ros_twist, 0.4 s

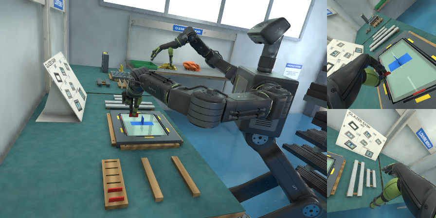R 497 -305 294, 17 0 -99, 99 0 17, 96, tips 15 -12 123, 21 106 124, 4 106 125, -13 107 122, -28 104 102. L 551 100 108, 3 -8 -100, -41 91 -8, 0, tips 15 -39 124, 24 -54 125, 7 -55 125, -10 -42 56, -22 -41 51. Base. Camera 378 952 454, 5 -94 -34, -98 -10 14

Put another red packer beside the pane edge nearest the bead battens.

right_twist: {linear: {x: 0.000, y: -0.001, z: 0.000}, angular: {x: 0.00, y: 0.00, z: 0.00}}
right_gripper: {position: 0.096}
right_thumb: {thumb_x: 0.000, thumb_y: 0.000, thumb_z: 0.000}
right_index: {index_x: 0.000, index_y: 0.000, index_z: 0.000}
right_middle: {middle_x: 0.000, middle_y: 0.000, middle_z: 0.000}
right_ring: {ring_x: 0.000, ring_y: 0.000, ring_z: 0.000}
right_little: {little_x: 0.000, little_y: 0.000, little_z: 0.000}
left_twist: {linear: {x: 0.021, y: -0.237, z: -0.004}, angular: {x: 0.00, y: 0.00, z: 0.00}}
left_gripper: {position: 0.000}
left_thumb: {thumb_x: 0.000, thumb_y: 0.000, thumb_z: 0.000}
left_index: {index_x: 0.000, index_y: 0.000, index_z: 0.000}
left_middle: {middle_x: 0.000, middle_y: 0.000, middle_z: 0.000}
left_ring: {ring_x: 0.000, ring_y: 0.000, ring_z: 0.000}
left_little: {little_x: 0.000, little_y: 0.000, little_z: 0.000}
cmd_vel: {linear: {x: 0.000, y: 0.000}, angular: {z: 0.000}}
